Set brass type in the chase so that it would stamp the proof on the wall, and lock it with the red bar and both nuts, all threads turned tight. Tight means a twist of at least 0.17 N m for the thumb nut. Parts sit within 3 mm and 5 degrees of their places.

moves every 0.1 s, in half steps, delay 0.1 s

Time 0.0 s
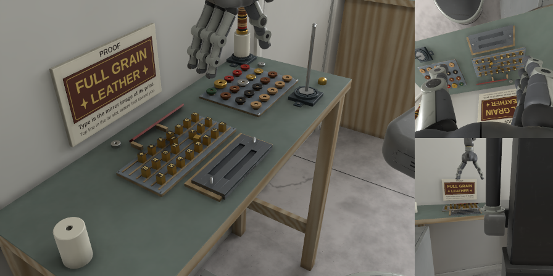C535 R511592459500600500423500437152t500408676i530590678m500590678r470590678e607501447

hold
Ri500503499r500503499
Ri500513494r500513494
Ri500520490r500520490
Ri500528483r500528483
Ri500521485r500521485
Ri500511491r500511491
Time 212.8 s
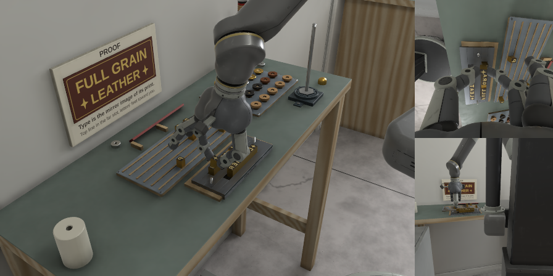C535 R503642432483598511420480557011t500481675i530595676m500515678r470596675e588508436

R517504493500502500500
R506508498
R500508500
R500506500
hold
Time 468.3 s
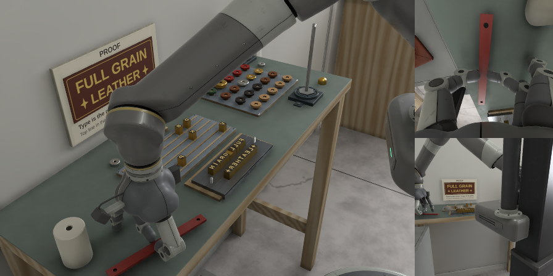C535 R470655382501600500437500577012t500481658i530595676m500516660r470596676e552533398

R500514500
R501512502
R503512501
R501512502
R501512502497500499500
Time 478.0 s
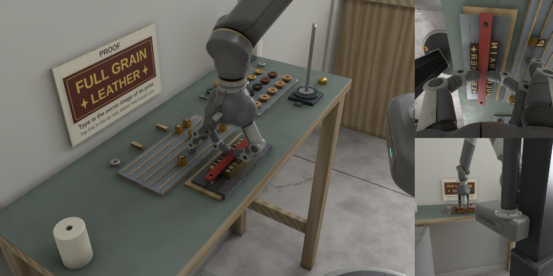C535 R509650445500600500419500558012t500480658i530595676m500515660r470604673e574508429

R500500500
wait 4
R501500502
R501502502
hold
R500502500
hold
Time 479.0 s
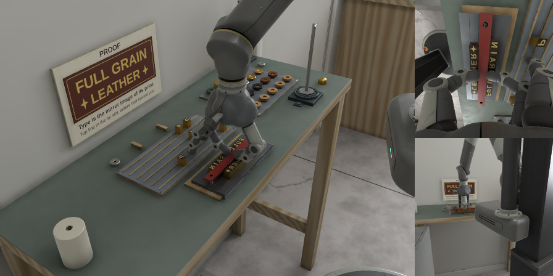C535 R509651445500600500419500558012t500480658i530595676m500515660r470604673e573508429

hold
R500500500
hold
hold
hold
R502500499
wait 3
Rt500503499m500496498r500502499
Rt500501500m500499500r500501500
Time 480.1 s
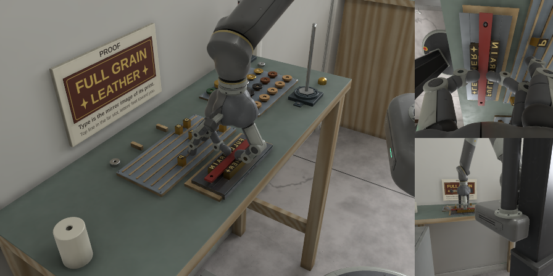C535 R509651445500600500419500558012t500480658i530595676m500515660r470604673e573508429

Rt500498500m500502500
Rt500497500m500503500r500499500
Rt500495500m500505500
Rt500495500i500502499m500505500r500502499
Rm500504500
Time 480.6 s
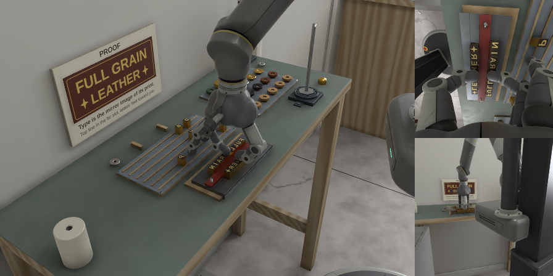C535 R509651445500600500419500558019t500477658i530595676m500518660r470600675e573508429

Rt500498500
Rt500500499
Rt500501500
R500498500r500502499
R500496500
R500490500i500510495r500507495
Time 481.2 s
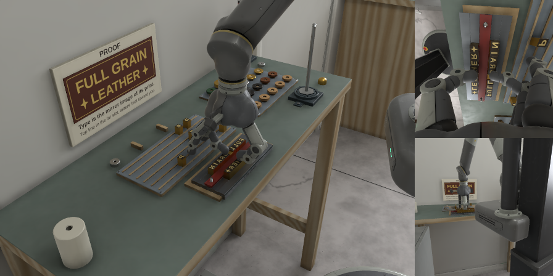C535 R509651445500600500419500558023t500475658i530596675m500521660r470605672e574508429

R500484500t500501500i500519489r500509494
R500476500i500520488r500510493
R500470500i500517488r500510492
R500470500i500510492r500507494
R500474500i500506495r500505496
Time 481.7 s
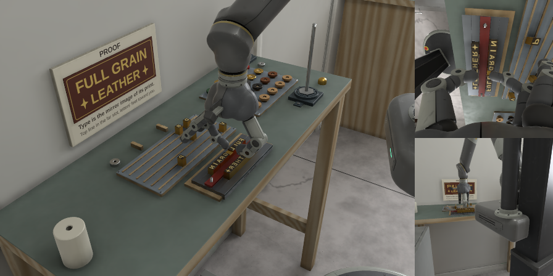C535 R509645445500600500419500558022t500476658i530619662m500521660r470616664e578506429

R500484500i500504497
R498492501r500505496
Rr500505496
Rr500505496
R502500499i500501499
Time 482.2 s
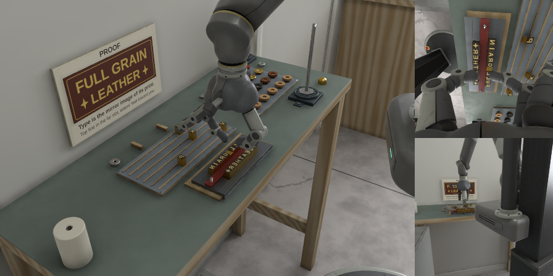C535 R509642445500600500419500558022t500476658i530624658m500521660r470621660e580505429

hold
hold
R492500501500496500500t500494500m500507500
R481502501500490500500
R456504503500476500500
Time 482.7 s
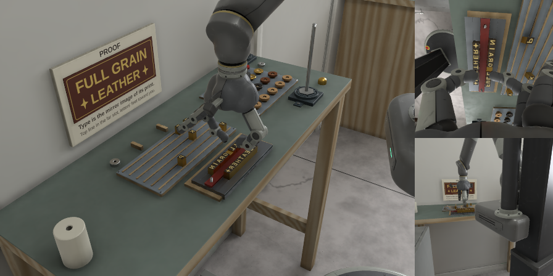C535 R508642445500600500417500556028t500473658i530623658m500524660r470625657e578506429

R432506505500464500500t500497500
R416504507500456500500
R410502508501450502500
R408500509499448503500
R408500509499450503500
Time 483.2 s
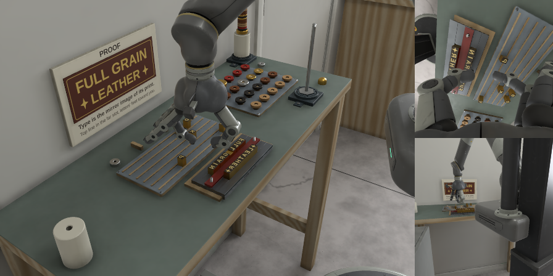C535 R488643446500600500402500521035t500470658i530623658m500528660r470625657e563514432

R408500509501450502500
R407500507501450502500
R407500507499450503500
R408500509499450503500
R408500509499448503500
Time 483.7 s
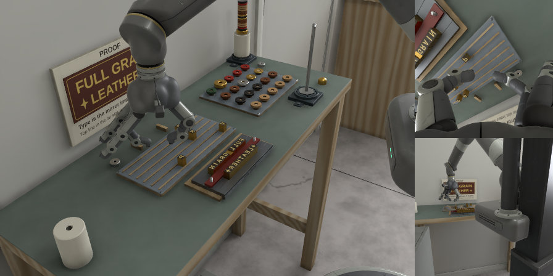C535 R462643448500600500404500473035t500470658i530623658m500528660r470625657e547529438

R410500508500450504500
R418500506500456504500
R431502505499462503500
R453520502499474503500
R475536502499486503500
